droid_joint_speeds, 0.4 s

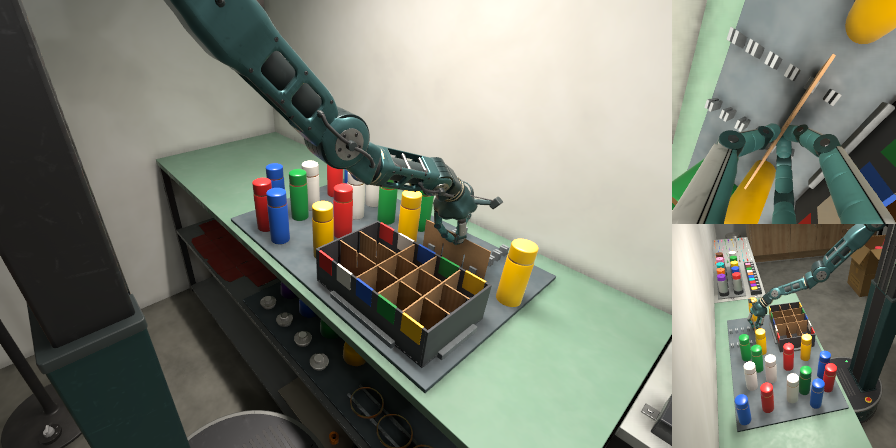R joints 10 34 36 30 -17 145, 654 -80 97, 26 0 -97, -97 0 -26, 3, tips 0 -13 153, 7 4 154, -7 4 154. Torso joints 814. Base. Camera -94 -522 632, 54 66 -52, 78 -63 0

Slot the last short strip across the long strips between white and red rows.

[-0.01, 0.03, -0.08, 0.07, 0.05, -0.08, 0.84, 0.000, 0.049, -0.033, -0.058, -0.034, -0.054, 0.058, -0.033, -0.052, 0.016, 0.000, 0.000, 0.000]
